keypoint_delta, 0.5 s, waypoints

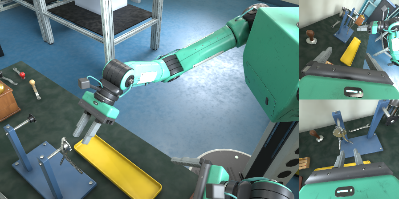R -169 572 466, -48 68 -56, -76 0 65, 30. L 70 520 289, -77 46 43, 32 -29 90, 110. Camera 1584, 3 67 74, 100 -5 0

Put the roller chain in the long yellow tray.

R465515457 L500500500500500500500500500
